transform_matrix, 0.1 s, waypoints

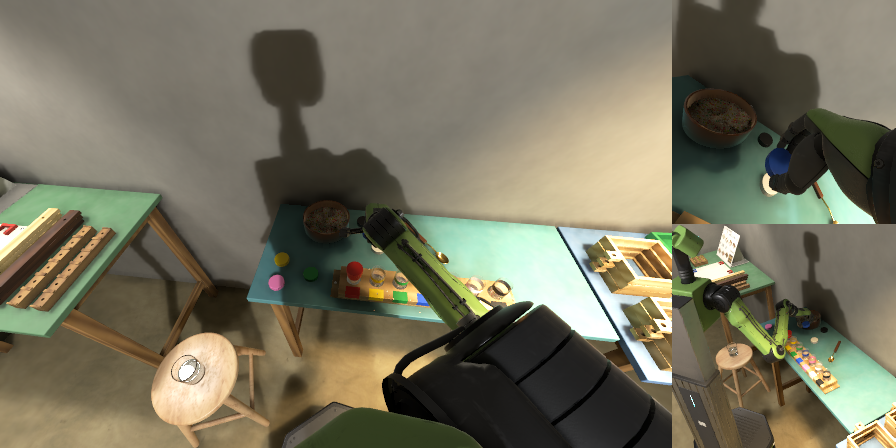R 479 -363 126, 14 -10 -99, 78 -60 17, 38, tips 15 19 125, 25 71 126, 7 72 125, -10 43 56. Base. Head -30 49. Camera 117 -40 701, 57 -33 -75, -50 -87 0
matrix: 0.604 0.785 0.140 0.479 0.797 -0.595 -0.101 -0.363 0.004 0.172 -0.985 0.126; gripper: 0.038; thumb: 0.015 0.019 0.125; index: 0.025 0.071 0.126; middle: 0.007 0.072 0.125; ring: -0.010 0.043 0.056
base: 0.000 0.000 0.000
head: -0.525 0.855

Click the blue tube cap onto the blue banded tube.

matrix: 0.732 0.665 0.151 0.414 0.682 -0.713 -0.162 -0.418 0.000 0.221 -0.975 0.126; gripper: 0.023; thumb: 0.018 0.043 0.119; index: 0.022 0.059 0.123; middle: 0.006 0.061 0.122; ring: -0.010 0.042 0.057
head: -0.512 0.857
